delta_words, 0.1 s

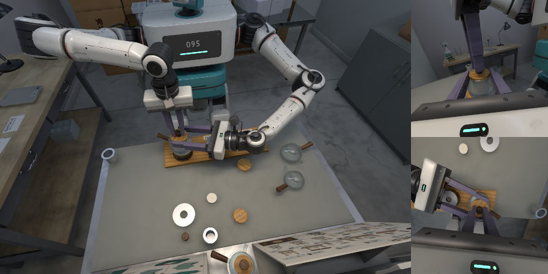R -116 490 404, 0 100 0, -100 0 -10, 20. L -115 518 405, -97 12 22, 22 0 97, 59. Base. Camera 648, -4 79 61, 100 4 0

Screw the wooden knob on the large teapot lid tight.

R away 1 cw 27 close 6 L right 1 near 1 tipaway 0 close 5 B500500500
